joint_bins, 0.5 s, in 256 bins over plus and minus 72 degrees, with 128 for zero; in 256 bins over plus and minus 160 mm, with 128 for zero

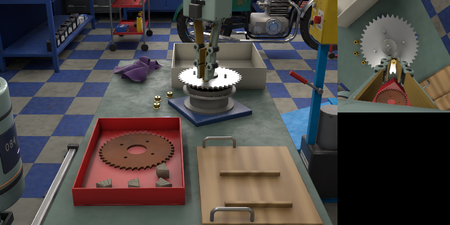R joints -14 33 114 0 34 147, 696 167 146, 0 0 -100, 73 -69 0, 16. Torso joints 158. Camera 635 -1069 561, -4 91 -41, 100 4 -1

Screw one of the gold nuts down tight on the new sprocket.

128 128 128 128 128 161 45 128
